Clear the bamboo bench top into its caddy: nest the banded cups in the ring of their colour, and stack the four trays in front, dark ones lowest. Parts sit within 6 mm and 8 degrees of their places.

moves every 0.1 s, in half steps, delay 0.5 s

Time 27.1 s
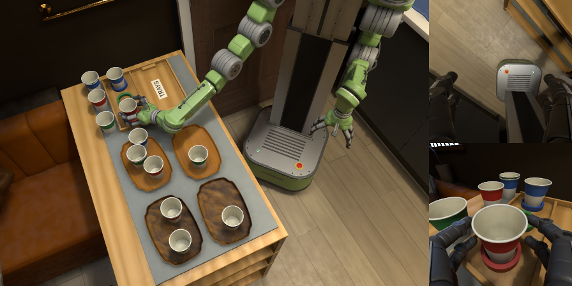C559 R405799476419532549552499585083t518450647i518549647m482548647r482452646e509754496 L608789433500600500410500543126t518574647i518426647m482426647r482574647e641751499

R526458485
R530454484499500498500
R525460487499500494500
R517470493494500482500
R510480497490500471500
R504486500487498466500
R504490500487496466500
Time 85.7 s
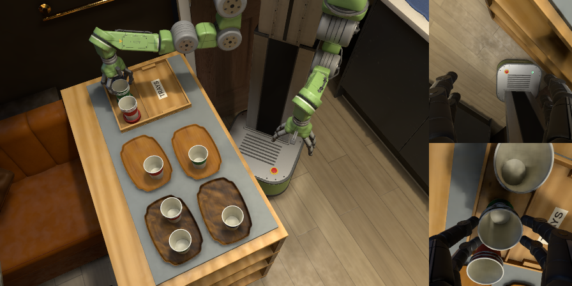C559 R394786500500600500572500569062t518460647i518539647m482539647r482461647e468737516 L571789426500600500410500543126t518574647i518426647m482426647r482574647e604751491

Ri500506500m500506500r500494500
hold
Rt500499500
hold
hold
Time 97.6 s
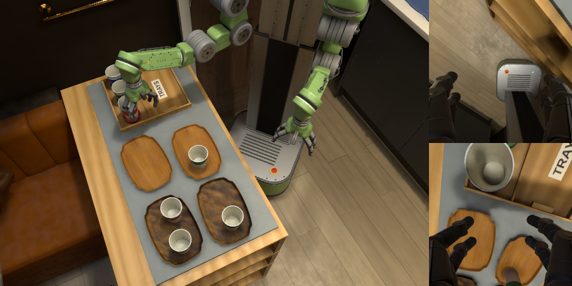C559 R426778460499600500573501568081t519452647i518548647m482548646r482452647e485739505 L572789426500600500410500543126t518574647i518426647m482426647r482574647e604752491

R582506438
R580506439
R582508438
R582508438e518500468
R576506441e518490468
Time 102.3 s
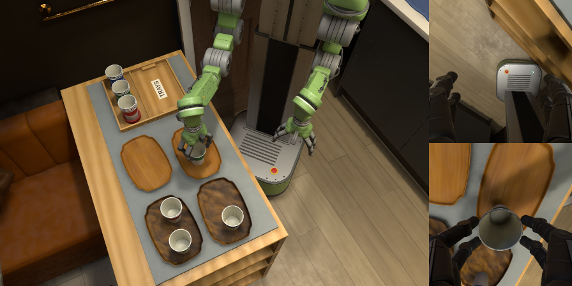C559 R478780417500600500572500569062t519460647i518539647m482538647r482461647e499741488 L572789426500600500410500543126t518574647i518426647m482426647r482574647e604751491

R406486542
R408484550
R413484554
R417486561
R422486565
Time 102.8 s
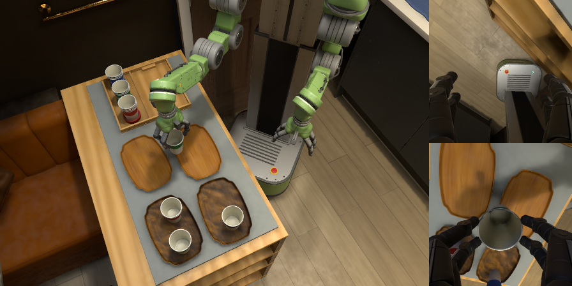C559 R456768422501600501572499569062t519460647i518539647m482538647r482461647e490729487 L572789426500600500410500543126t518574647i518426647m482426647r482574647e604751491

R426484572
R432484577e472492528
R437486582e472500528
R443486585e476498530
R447484587e478494534
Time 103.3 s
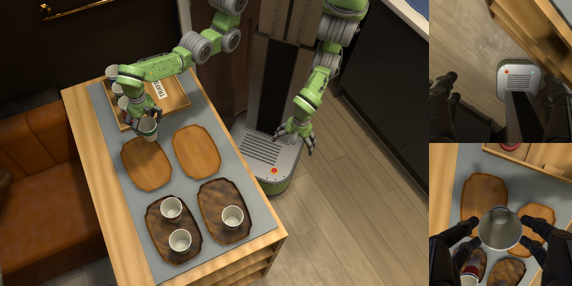C559 R431764436501600500572499569062t519460647i518539647m482538647r482461647e479725490 L572789426500600500410500543126t518574647i518426647m482426647r482574647e604751491

R454484590e481494535
R457484593e482494536
R461486595e482494536
R464488596
R467494597
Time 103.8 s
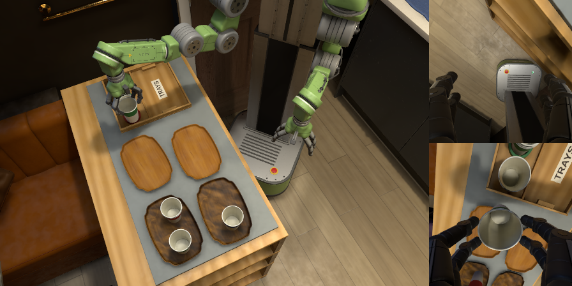C559 R412761457501600500572500569062t519460647i518538647m482538647r482461647e472723498 L572789426500600500410500543126t518574647i518426647m482426647r482574647e604751491

R467502597
R473512581
R484526551
R495528526
R501514509
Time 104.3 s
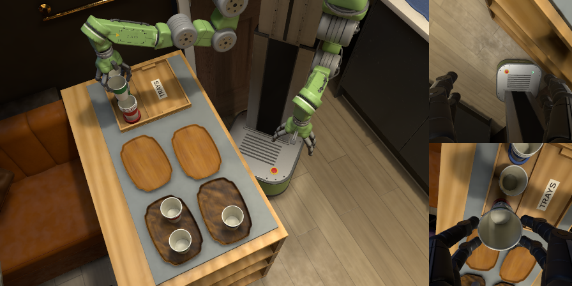C559 R400757482501600500572500569062t519460647i518538647m482538647r482461647e467721508 L571789426500600500410500543126t518574647i518426647m482426647r482574647e604751491

hold
hold
hold
hold
hold
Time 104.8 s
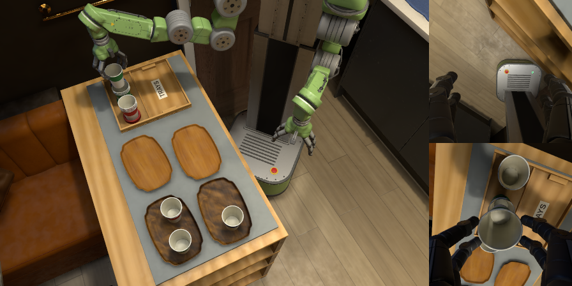C559 R393762499501600500572500569062t519460647i518538647m482538647r482461647e464724515 L571789426500600500410500543126t518574647i518426647m482426647r482574647e604751491

R504496500
hold
hold
hold
R505518501
R505540501
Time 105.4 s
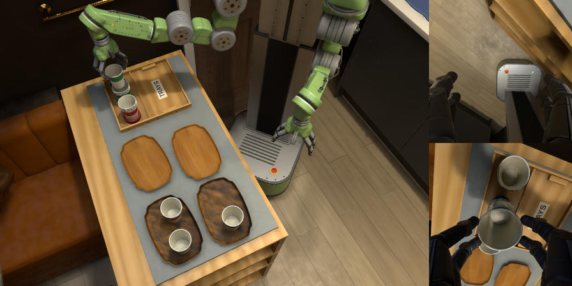C559 R393763500500600500572499569062t519460647i518538647m482538647r482461647e464724515 L571789426500600500410500543126t518574647i518426647m482426647r482574647e604751491

R504562500
R503574501
R503570501
R503554501
R503536501498500501500
R505524501m500499500
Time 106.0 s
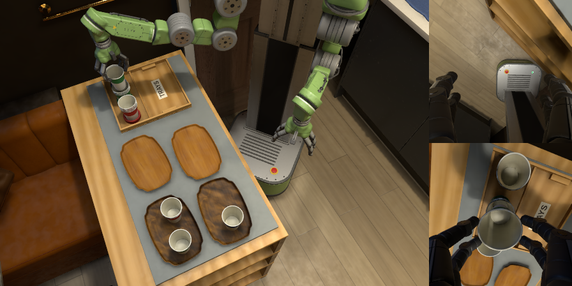C559 R394767499500600500572499569062t519460647i518538647m482538647r482461647e465728515 L571789426500600500410500543126t518574647i518426647m482426647r482574647e604751491

R504512502i500499500r500501500
Rt500499500i500501500m500501500r500499500
Rt500498500i500502500m500502500r500498500
Rt500497500i500503500m500502500r500497500
Rt500497500i500503500m500503500r500497500
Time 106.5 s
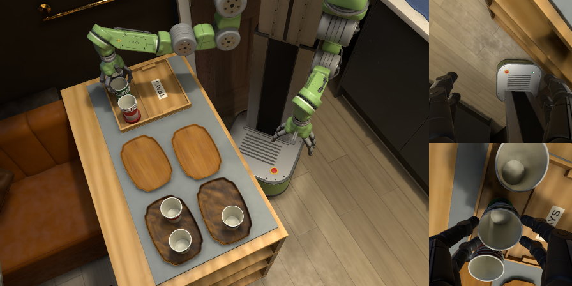C559 R394783499501600500572499569062t519460647i518538647m482538647r482461647e466739516 L571789426500600500410500543126t518574647i518426647m482426647r482574647e604751491

Rt500494500i500506500m500507500r500494500
Ri500506500m500507500
hold
hold
hold
hold
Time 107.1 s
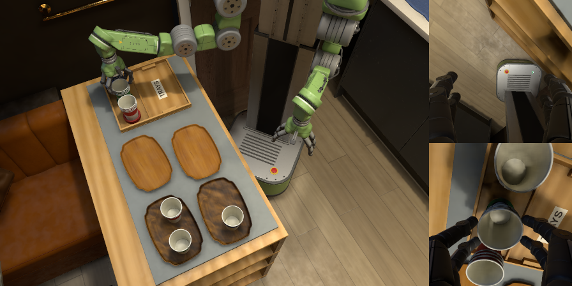C559 R394785499500600500572500569067t519458647i518541647m482540647r482458647e467741516 L571789426500600500410500543126t518574647i518426647m482426647r482574647e604751491

R504476495
R508456482t500499500i500502500m500502500r500498500
R517458450
R527474416t500499500
R531486400500502500500t500499500e507490461
R532496397e506494459
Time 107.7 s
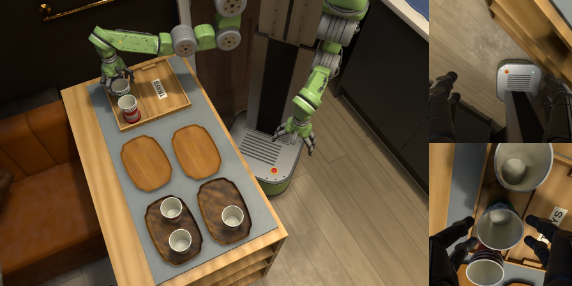C559 R394785499500600500572500569078t519453647i518546647m482547647r482454647e467741516 L571789426500600500410500543126t518574647i518426647m482426647r482574647e604751491

R530500398e503498459
R532500397
R530500398
R530502398
R531506400498502501500
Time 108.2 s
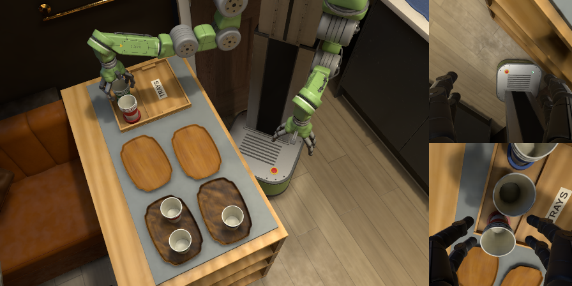C559 R399777483500600500573500569080t519452647i518548647m482548647r482452647e468736509 L571789426500600500410500543126t518574647i518426647m482426647r482574647e604751491

R529510404
R526516422
R517518446
R508510474
R504502495
